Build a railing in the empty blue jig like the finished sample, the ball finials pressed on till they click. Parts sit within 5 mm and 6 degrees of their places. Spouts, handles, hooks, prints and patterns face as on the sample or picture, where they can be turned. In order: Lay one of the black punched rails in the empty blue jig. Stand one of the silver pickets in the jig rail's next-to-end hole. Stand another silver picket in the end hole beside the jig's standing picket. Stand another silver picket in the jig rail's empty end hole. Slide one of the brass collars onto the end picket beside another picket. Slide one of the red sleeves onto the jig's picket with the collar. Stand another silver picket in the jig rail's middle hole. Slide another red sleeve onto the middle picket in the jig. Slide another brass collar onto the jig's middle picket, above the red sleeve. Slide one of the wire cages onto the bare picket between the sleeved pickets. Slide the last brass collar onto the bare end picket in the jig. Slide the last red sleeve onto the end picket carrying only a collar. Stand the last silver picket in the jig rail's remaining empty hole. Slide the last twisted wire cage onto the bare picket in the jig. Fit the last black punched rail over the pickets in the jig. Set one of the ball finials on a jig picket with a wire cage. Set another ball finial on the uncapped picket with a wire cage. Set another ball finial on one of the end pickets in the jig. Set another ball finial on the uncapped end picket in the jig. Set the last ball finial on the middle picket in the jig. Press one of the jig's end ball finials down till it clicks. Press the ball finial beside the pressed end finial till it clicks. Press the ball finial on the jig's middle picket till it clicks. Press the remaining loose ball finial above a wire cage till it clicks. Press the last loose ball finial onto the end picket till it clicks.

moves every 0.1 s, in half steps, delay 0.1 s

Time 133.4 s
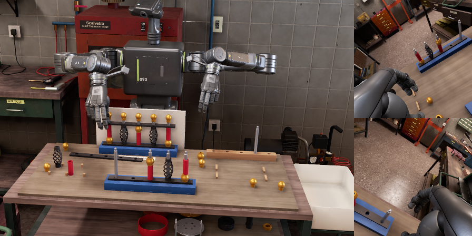C520 R440653641514599499492500400045t515517624i524577626m507577625r490540566l479540559e385619728 L533654695486599501507500600041t515481625i524425626m506425625r490460566l479460559e607623759

hold
hold
hold
hold
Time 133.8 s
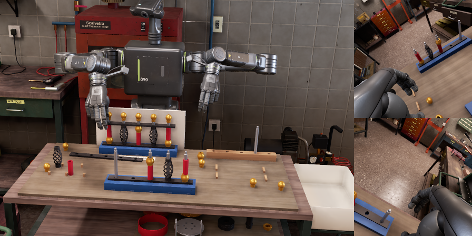C520 R438653642514599499492500400045t515517624i524577626m507577625r490540566l479540559e385619728 L531653695486599501507500600041t515481625i524425626m506425625r490460566l479460559e607623759

hold
hold
hold
R481502507t500499500i500502500m500502500 L497514502499500503500t500503500i499497500m500497500
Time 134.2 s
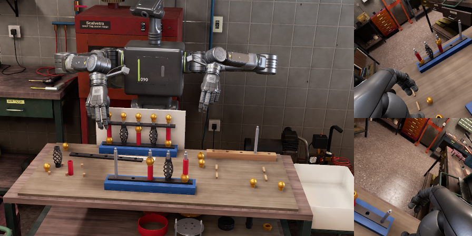C520 R439653641514599499492500400045t515517624i524577626m507577625r490540566l479540559e385619728 L532654695486599501507500600041t515481625i524425626m506425625r490460566l479460559e607623759

R464506513499500503500 L499534503499500506500t500509500i499491500m500491500
R442520520498500504500 L502560503499500510500t500509500m500491500
R430532527499500506500t500499500 L502576503498500515500
R417550530497500507500 L502594503498498523500
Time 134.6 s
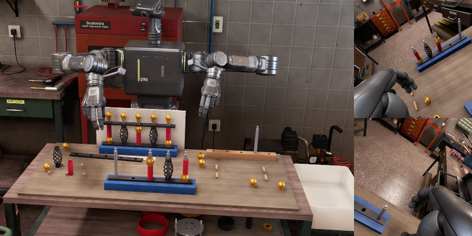C520 R432656644512599498492499400048t515516624i524579625m507579625r490540566l479540559e378622732 L532661695482598501507501600057t515489625i523417626m506417626r490460566l479460559e609627763

R413560531498500508500 L501606502497498525500
R413570531497500511500e440528544 L504612502498498527500
R418574527497500511500e447526543 L504610502497498525500e507524531
R423580527497500511500e453528541 L504602502497498521500e503516517
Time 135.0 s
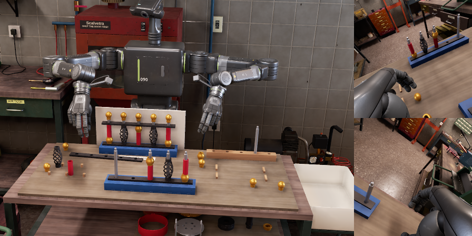C520 R415668649506600497492497400048t515515624i524579625m507579625r490540566l479540559e366627740 L532681695466594499506503600059t515490625i523417626m506416625r490460566l479460559e611633771

R430582524498500508500e459532540 L501586502498500515500
R443584522497500507500e470534531 L499566503
R458580516499500506500 L499546503499500503500
R476562510 L500522500
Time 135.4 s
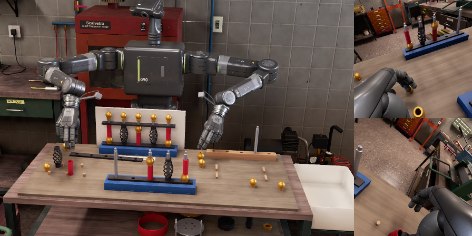C520 R403684653501600495493495400048t515515624i524579625m507579625r490540566l479540559e360633746 L532697695458591498506504600059t515490625i523417626m506416625r490460566l479460559e611635770

R487546506
R495524503
L499498503
hold
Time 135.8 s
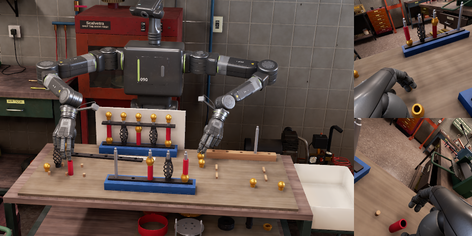C520 R401692654500600495493495400048t515515624i524579625m507579625r490540566l479540559e359636747 L532699695458591498505505600059t515490625i523417626m506416625r490460566l479460559e611635770

hold
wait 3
R500498500
hold
hold
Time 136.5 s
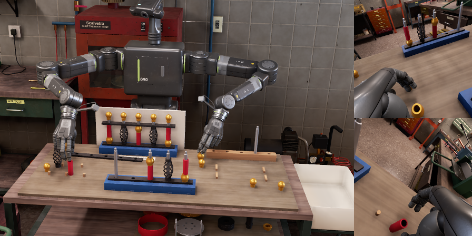C520 R401692654500600495493495400048t515515624i524579625m507579625r490540566l479540559e360636747 L532699695458591498505505600059t515490625i523417626m506416625r490460566l479460559e611635770

hold
R499518503t500503500i499497500m500497500 L499508503t500496500i500501500m500503500
R499536503t500505500i499495500m500495500 L502520503t500494500i500503500m500505500
R499548503t500505500i500495500 L502534503m500505500
R499542503t500504500i500495500m500495500 L504538502t500496500i500504500m500505500
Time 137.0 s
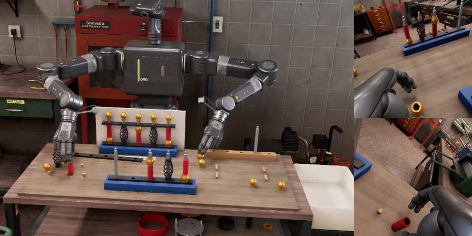C520 R401697654500600495493495400040t515519624i523574626m507574625r490540566l479540559e360639747 L532703695458591498505505600051t515485625i523419626m506420626r490460566l479460559e611636770

R498526501t500504500i500495500m500495500 L504536502t500496500i500505500m500505500
Rt500504500i500495500m500495500 L502526503t500496500i500506500m500505500
Rt500504500i500495500m500495500 L499514503t500496500i500506500m500505500
Rt500504500i500495500m500495500 Lt500496500i500507500m500505500
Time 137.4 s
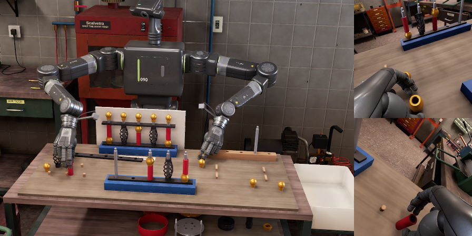C520 R401701654500600495493495400030t515524624i524568626m507568625r490540566l479540559e360640747 L533709695458591498505505600040t515481625i523425626m506426626r490460566l479460559e610638768

Rt500504500i500494500m500495500 Lt500496500i500508500m500505500
Rt500504500i500494500m500495500 Lt500495500i500508500m500506500
Rt500505500i500494500m500495500 Lt500495500i500508500m500506500
Rt500505500i500494500m500495500 Lt500495500i500508500m500506500
